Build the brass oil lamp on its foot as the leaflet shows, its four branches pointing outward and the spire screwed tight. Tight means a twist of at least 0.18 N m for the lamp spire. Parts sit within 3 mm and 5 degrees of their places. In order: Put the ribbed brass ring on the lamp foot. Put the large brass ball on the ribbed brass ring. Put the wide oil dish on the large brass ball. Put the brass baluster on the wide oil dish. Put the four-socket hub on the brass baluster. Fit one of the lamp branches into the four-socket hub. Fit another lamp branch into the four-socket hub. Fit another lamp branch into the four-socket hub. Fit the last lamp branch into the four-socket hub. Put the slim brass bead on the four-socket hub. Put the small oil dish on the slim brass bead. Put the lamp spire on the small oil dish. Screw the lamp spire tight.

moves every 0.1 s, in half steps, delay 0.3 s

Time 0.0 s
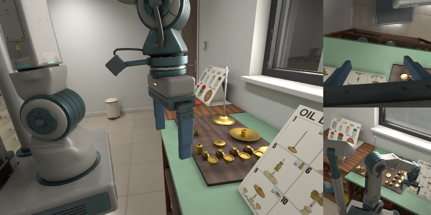C520 R505542323501600500465500594110e433438347

hold
B500500502
B498500508
B497500518
B495500529
B493500538
B491500546
R500500502 B490500553
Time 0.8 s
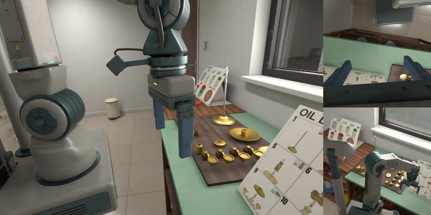C520 R505542324501600500463500593110e432438347

R500500502 B489499561
B488499567
B487499573
B486499577
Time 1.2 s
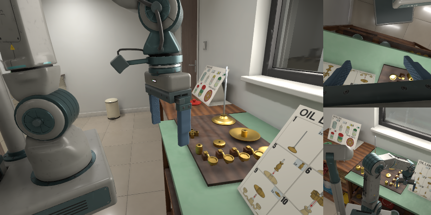C520 R503542334501600500452500588110e429438348

B485499582
B484499585
B483499588
B483499589
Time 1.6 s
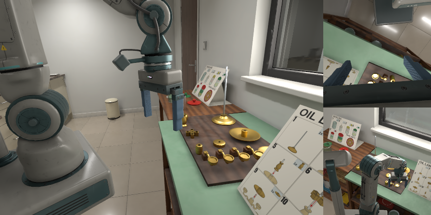C520 R499542349501600500436500577110e424438347

R500500500 B483498590
B484498589
B484498587
B485498582
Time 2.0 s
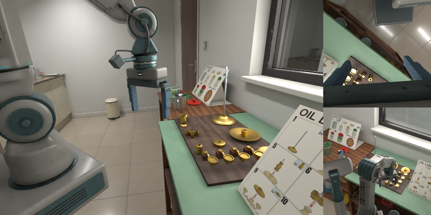C520 R490542365501600500419501559110e417438346

B485499579
B486499574
B487499569
B489499563
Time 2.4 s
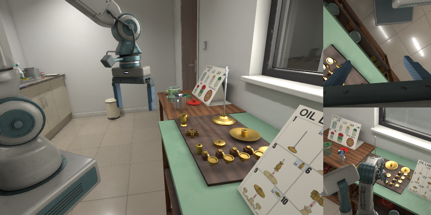C520 R477542380501600500407501537110e411438342

B490499555
B491499548
B492499539
B494499531
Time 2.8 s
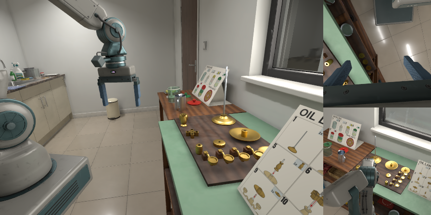C520 R464542388501600500402501518110e407438339

R502500500 B496499521
B498499513
R502500499
hold
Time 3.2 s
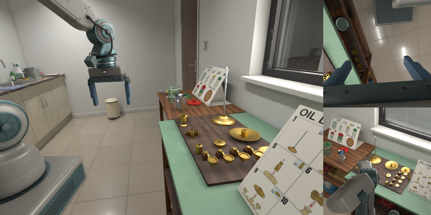C520 R456542392501600500400501506110e405438336

R500500500
hold
hold
B502500501
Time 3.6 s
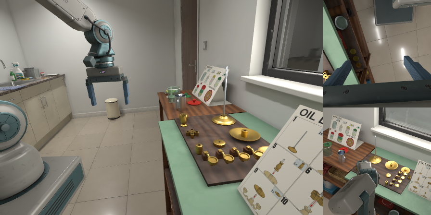C520 R454542393501600500400501504110e404438336

B509500505
B521500512
B534501522
B546502532
B555502538
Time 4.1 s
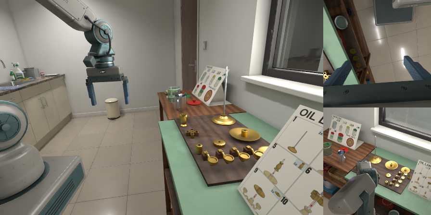C520 R454542393501600501400500504110e404438337

B562503538
B567503541
B569504542
B569504540
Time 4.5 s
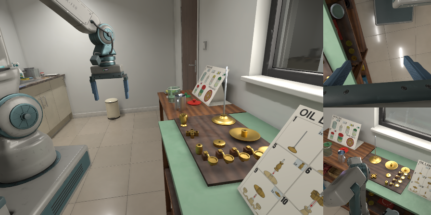C520 R450542414500600501400500498110e404438354

B565503538
B559503532
B550502528
B541502522
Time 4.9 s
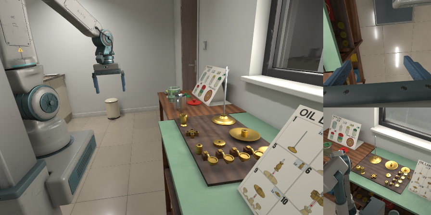C520 R439542447500600501401500486110e400438382

B529502514
B516501507
B505501499
B501501493
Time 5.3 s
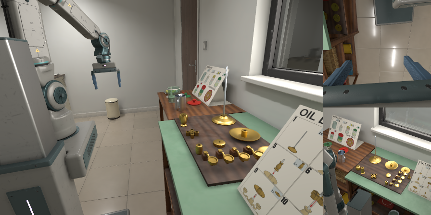C520 R428542471500600500403501478110e395438403

B502501487
B504501480
B507501472
R502500499 B508501465
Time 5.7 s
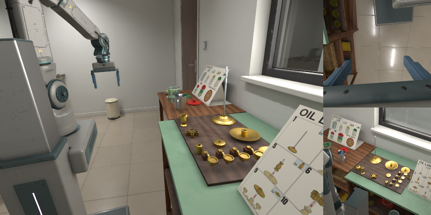C520 R426542475500600501403501477110e394438407

B510501459
B511501452
B513501446
B514500439
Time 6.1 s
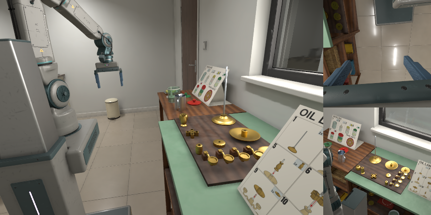C520 R431542475500600501401501483110e394438409

B515500433
B516500427
B517500422
B518499417
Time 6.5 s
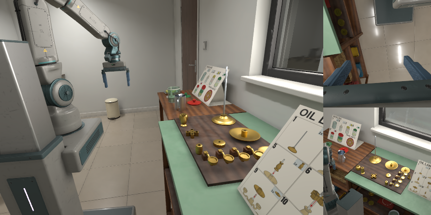C520 R442542474501600501400501497110e396438414

B519499412
R502500499 B520499409
B521499407
B522499404
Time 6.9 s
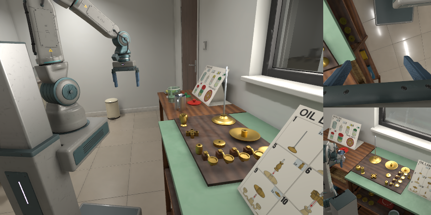C520 R456542470501600500401501517110e399438420

R500500500 B522498402
B522498400
B522498400
B523498401
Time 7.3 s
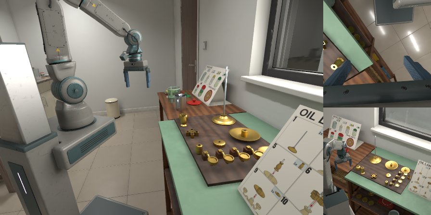C520 R472542460501600500408500540110e405438426

B523498402
B522498402
B521498404
B521498407
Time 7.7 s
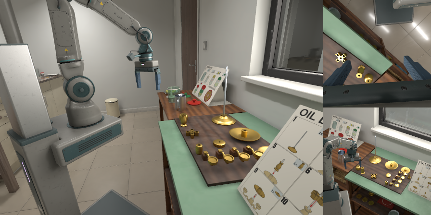C520 R486542447501600500421500562110e412438430

B520498412
B520498415
B519498419
B518498424
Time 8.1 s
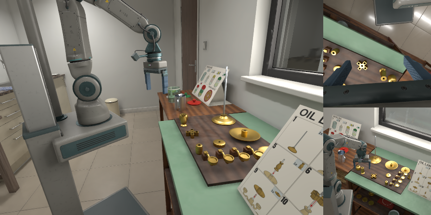C520 R495542430501600500440500580110e420438433

B516498429
B515498435
B514498441
B513499448
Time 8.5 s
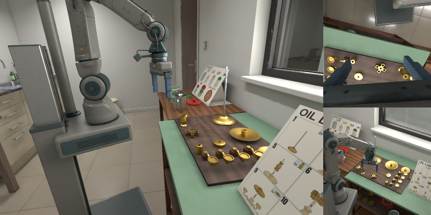C520 R500542414501600500459500591110e427438434

R500500502 B511499454
B510499461
B508499467
R502500500 B506499475
